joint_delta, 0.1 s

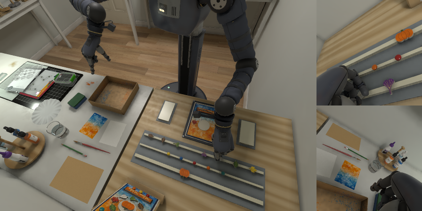R joints 78 53 -80 129 49 -85 75, 481 -167 242, 0 0 -100, 100 0 0, 65, tips 15 -8 124, 15 99 126, 6 44 74, -10 40 66, -21 39 59. L joints -6 32 10 105 13 -72 34, 458 464 27, -2 0 -100, -83 -56 2, 15, tips 17 -26 106, 17 -68 108, 6 -43 74, -10 -40 66, -22 -39 60. Torso joints 717. Base. Camera 726 445 705, -39 -41 -83, -60 79 -11

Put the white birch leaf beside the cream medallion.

R500500500500500500500501t500501500i500504499m500500500r500500499l500500500 L487574508424655631345501t500500500i500500500m500500500r500500500l500500500 B500500500
